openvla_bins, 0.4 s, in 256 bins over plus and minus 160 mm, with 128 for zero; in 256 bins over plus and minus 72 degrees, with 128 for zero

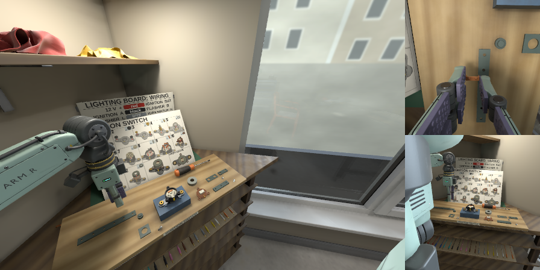R -274 207 440, 0 88 47, 58 38 -72, 17. Base. Camera 484, 0 -88 -47

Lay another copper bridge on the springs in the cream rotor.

206 109 129 128 99 113 34 128 128 128
